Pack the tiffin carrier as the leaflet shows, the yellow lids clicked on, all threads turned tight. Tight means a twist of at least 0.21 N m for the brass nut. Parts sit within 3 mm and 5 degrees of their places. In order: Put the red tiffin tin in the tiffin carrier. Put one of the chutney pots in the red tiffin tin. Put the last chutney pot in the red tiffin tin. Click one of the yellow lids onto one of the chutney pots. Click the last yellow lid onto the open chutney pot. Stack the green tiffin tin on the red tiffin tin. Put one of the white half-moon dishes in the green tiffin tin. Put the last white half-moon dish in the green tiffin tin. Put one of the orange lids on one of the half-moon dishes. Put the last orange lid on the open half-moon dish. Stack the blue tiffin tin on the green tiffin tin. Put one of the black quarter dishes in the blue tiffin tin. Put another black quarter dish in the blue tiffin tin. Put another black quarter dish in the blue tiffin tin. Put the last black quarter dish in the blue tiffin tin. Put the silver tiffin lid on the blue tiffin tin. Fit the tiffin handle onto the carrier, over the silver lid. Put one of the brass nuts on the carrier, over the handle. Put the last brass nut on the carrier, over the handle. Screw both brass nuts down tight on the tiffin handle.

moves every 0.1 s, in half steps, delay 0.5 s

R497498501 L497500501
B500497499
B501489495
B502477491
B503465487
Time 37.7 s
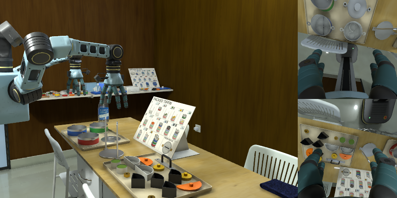C509 R462550541500600500434500576112t519434631i519566631m481566631r481434631e400493496 L397551637500600500566500425112t519566631i519434631m481434631r481566631e333511676

L504498491 B504456483
B504449480
B504445478
B504443477
B504443477
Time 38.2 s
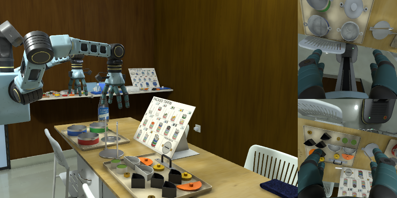C509 R468549529500600500437500577112t519434631i519566631m481566631r481434631e404493488 L407551628500600499564499423112t519566631i519434631m481434631r481566631e342511670

B504446479
B504452481
B503459484
B502468488
B502480492
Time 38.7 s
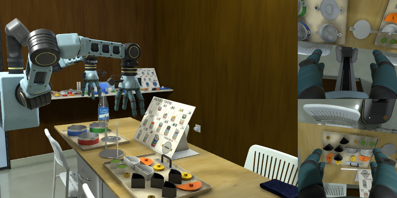C509 R486550495499600500443499582112t519434631i519566631m481566631r481434631e417493460 L432551598500600500557500418112t519566631i519434631m481434631r481566631e370511647

B502491496
B507498499
B517500500
B526500500
B526500500
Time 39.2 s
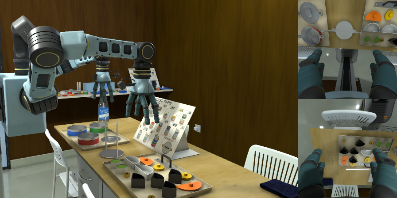C509 R494550475499600501447499585112t519434631i519566631m481566631r481434631e425492441 L445551580500600500553500415112t519566631i519434631m481434631r481566631e387511630

R505504498 B516500500
hold
hold
hold
hold
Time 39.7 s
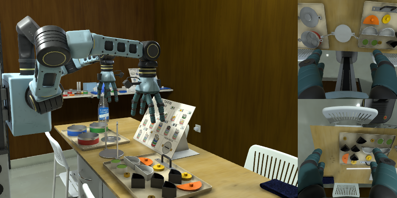C509 R504550481499600500447499585112t519434631i519566631m481566631r481434631e433493445 L455551586499600500553500415112t519566631i519434631m481434631r481566631e396511634

hold
hold
hold
hold
hold
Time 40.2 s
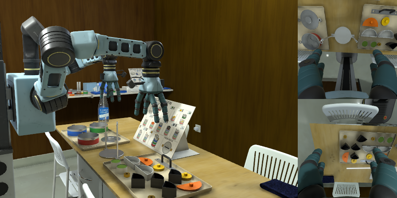C509 R502549480500600500447500585112t519434631i519566631m481566631r481434631e434493446 L454550586500600500553500415112t519566631i519434631m481434631r481566631e397511635

hold
hold
hold
R495500497502500501500
R488506492504498502500
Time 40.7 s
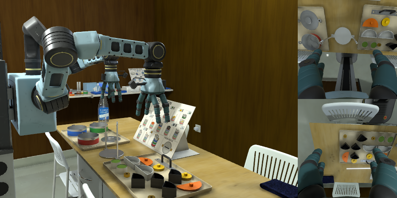C509 R502549480500600500447500585112t519434631i519566631m481566631r481434631e434493446 L454550586500600500553500415112t519566631i519434631m481434631r481566631e397511635

R484516487510496503500e496528473
R479530485515492505500e494546459
R473542487521488508500e496564449
R468556497524480510500e500580446
R463564515526472511500e508596448
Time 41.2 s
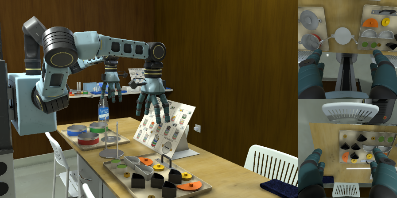C509 R502550480499600501447499585112t519434631i519566631m481566631r481434631e434493445 L454551586500600500553500415112t519566631i519434631m481434631r481566631e397511635

R462570541529462510500e520608456
R461570570530452508500e536614469
R459564596529440505500e551618483
R456550619526430502500e570612504
R454534633522420496500e583600521
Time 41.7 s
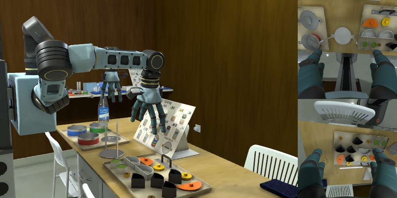C509 R496561479492598517438482576112t519434631i519566631m481566631r481434631e432506435 L454551586500600500553500415112t519566631i519434631m481434631r481566631e397511635

R452516641515414487500e592576539
R449500638509412482500e593552555
R448488626501412476500e592526566 Le501500498
R450482609496416471500e582504572
R455476589490422466500e572480570 Le501498498
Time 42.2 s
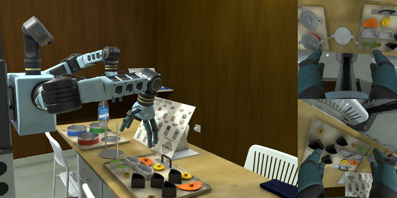C509 R489572498479594528414469541112t519434631i519566631m481566631r481434631e443529432 L454551586500600500553500415112t519566631i519434631m481434631r481566631e397511635

R461476570486432466500e559468565
R468476551485442468500e545458558
R477478538485454472500e533456550
R483482525487464476500e522462540
R487486516489476481500e515472528
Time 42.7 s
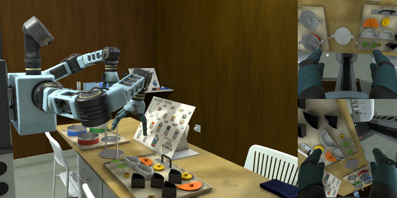C509 R479571523481597516403484482112t519434631i519566631m481566631r481434631e461535445 L454551586500600500553500415112t519566631i519434631m481434631r481566631e397510635

R491492509494486490500e508482515
hold
R497498501499498497500
hold
hold
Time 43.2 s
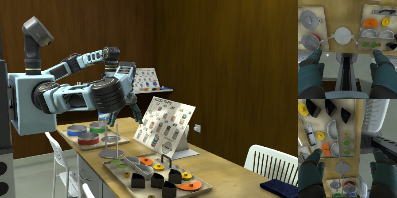C509 R475567530498600501413499451112t519434631i519566631m481566631r481434631e468527455 L454551586500600500553500415112t519566631i519434631m481434631r481566631e397510634

R497498501500500500500
R497500501t500504500i500496500m500496500r500504500 L495500502t500495500i500505500m500505500r500495500
R497518501t500512500i500488500m500488500r500512500 L486508515500492500500t500488500i500512500m500512500r500488500
R497542501t500512500 L472518533500482500500t500488500i500512500m500512500r500488500
R495576502t500511500i500489500m500489500r500511500 L453534559500468500500t500489500i500511500m500511500r500489500
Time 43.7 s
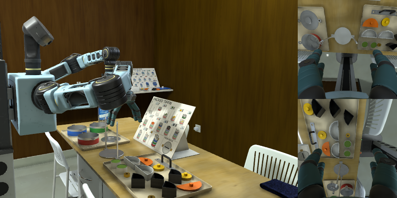C509 R475567530500600500414500449112t519434631i519566631m481566631r481434631e468526456 L454551586500600500553500415112t519566631i519434631m481434631r481566631e397510634

R495602502t500511500i500490500m500490500r500510500 L436548580500458500500t500489500i500511500m500511500r500489500
R495618502t500511500i500489500m500489500r500511500 L424558594500450500500t500489500i500511500m500511500r500489500
R495622502t500511500i500489500m500489500r500511500 L419562600500446500500t500498500i500504500m500504500r500496500
R496620500t500509500i500490500m500490500r500510500 L418562602500444500500t500484499i500526498m500526498r500474498
R496618500t500504500i500496500m500496500r500504500 L418562602499444502500t500497500i500504500m500504500r500496500
R496602498t500503500i500496500m500496500r500504500 L418564602501444503500t500495499i500507499m500507499r500493499
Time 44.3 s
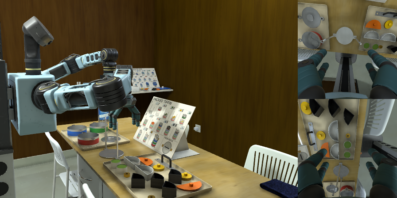C509 R475575530500600500414500449088t519449631i519553632m481553632r481447632e468529455 L450554592500600500562500422087t519551631i519448631m481448631r481552631e390512642

R496580498t500503499i500495499m500495499r500505499e506518505 L418564602501444503500t500504500i500493500m500493500r500507500
R496550498t500517497i500474495m500474495r500526495e504506506 L420572598501442503500t500503500
Rt500505499i500493499m500493499r500507499 L424578594502442501500
Rt500496500i500504500m500504500r500496500 L434590583502448501500
Rt500491501 L443600570502458501500
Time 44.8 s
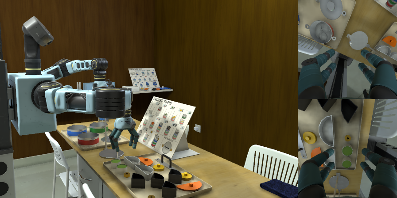C509 R474600531500600500414499449062t519462631i519540632m481540632r481460632e469536455 L434567612501600499587499451056t519538631i519465631m481465631r481535631e368521657

L456608552502472501500
L469610536
L480600521e485524499
L488582510
L494552504
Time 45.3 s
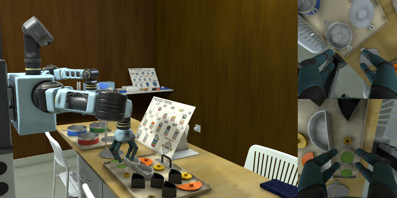C509 R474609531500600500414500449052t519466631i519533631m481533631r481467631e469537456 L417586633500600499600500491065t519541631i519460631m481460631r481541631e346530661

hold
hold
hold
hold
hold
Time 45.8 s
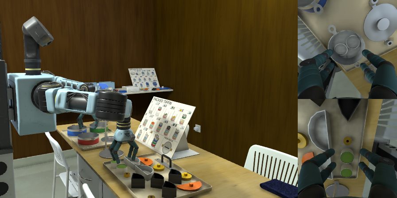C509 R474609531500600500414500449056t519464631i519536631m481536631r481464631e469537456 L414604638500600500600500498065t519541631i519459631m481459631r481541631e342536662

hold
hold
L498498499
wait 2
L497520501
L496540503
L496556503
L497558501
L498540499
L498522499
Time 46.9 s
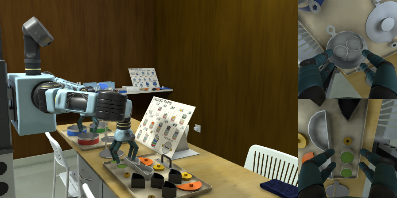C509 R474608531500600500414500449056t519464631i519536631m481536631r481464631e469537456 L413606638500600500600500497065t519541631i519459631m481459631r481541631e342536662

hold
hold
hold
Lt500506500i500493500m500493500r500506500
Lt500509500i500491500m500491500r500509500
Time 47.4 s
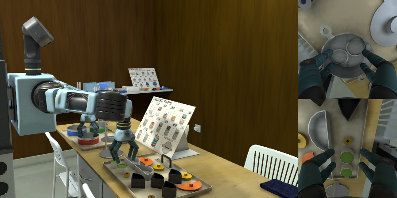C509 R474608531500600500414500449056t519464631i519536631m481536631r481464631e469537456 L413616639500600500600500497065t519541631i519459631m481459631r481541631e344539662

Lt500507500
hold
Lt500504499i500496499m500495499
Lr500503499
Lt500505499i500495499m500494499
Li500494499m500493499r500504499
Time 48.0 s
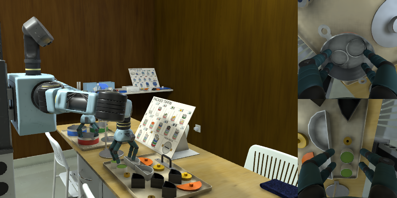C509 R474608531500600500414500449056t519464631i519536631m481536631r481464631e469537456 L413616639500600500600500497077t518547632i519454631m481454631r481547631e344539662

Lt500506500m500492499
Li500493499r500505500
Lt500507500m500491499
Lt500507499i500492499m500490498r500506499
Lt500508499i500491499
Lm500489498
Lt501509498i500490499m500488498r500507499
L498488499i500490498m500487498
L498466499t501510498i500489498r500508499
L500436500m500486498
L500406500t501511498i500488498r500509499
L502388496t501512497m500485497
L504380493i500487497m500484496r500510498e496464498
L509378487t501513497i500486497
L517380479m500483496
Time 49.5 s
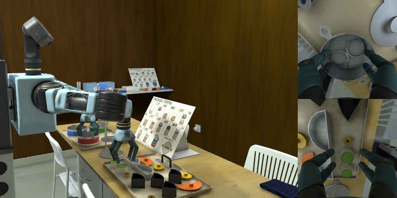C509 R474609531500600500414500449056t519464631i519536631m481536631r481464631e469537456 L413612639500600500600500497077t518547632i519453631m481454631r481547631e342538662

L528382467t501514497i500485497m500482496r500511498
L539386453m500481496
L551392438t501515497i500484497r500512498
L563400424498502499500i500483497m500480496e595444485
L572410415t501516497e605438474
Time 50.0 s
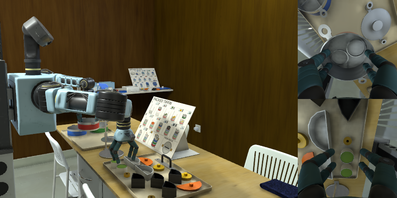C509 R474608531500600500414500449056t519464631i519536631m481536631r481464631e469537456 L415588637500600500600500498077t518547631i519453631m481454631r481547631e342531661

L577418409i500482496m500479495r500513497e612442464
L580426406500502500500t501517497m500478495e612446455
L581430404i500481496m500477495
L584444403501502498500t501518496r500514497
L585466402i500480495m500476494
